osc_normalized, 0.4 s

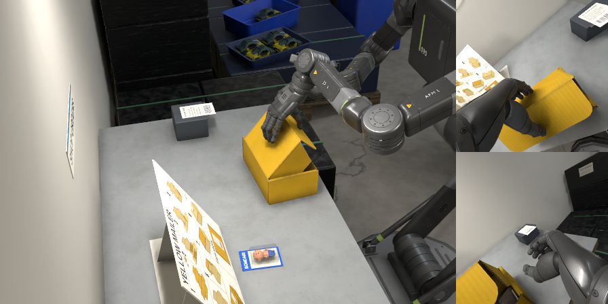R 443 -205 134, 82 40 -42, 47 -88 8, 22, tips 16 28 125, 21 65 125, 4 65 125, -13 65 121, -28 67 109. L 482 -20 164, -15 0 -99, -98 -11 15, 82, tips 15 0 126, 21 -96 126, 4 -98 126, -12 -95 122, -28 -96 107. Base. Camera 843 1338 1085, -11 -81 -58, -98 17 -5

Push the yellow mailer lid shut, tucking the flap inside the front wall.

[0.232, -0.195, 0.014, -0.422, 0.024, 0.188, 0.38, -0.006, -0.004, 0.000, 0.000, 0.000, 0.000, 0.000, 0.000, 0.000, 0.000, 0.007, 0.000, 0.000, 0.000, 0.000, 0.030, 0.004, -0.039, 0.012, -0.195, -0.001, -0.58, -0.003, -0.013, -0.001, 0.000, 0.000, 0.000, 0.000, 0.013, 0.000, 0.001, 0.017, 0.000, 0.001, 0.009, 0.000, 0.000, 0.000, 0.000]
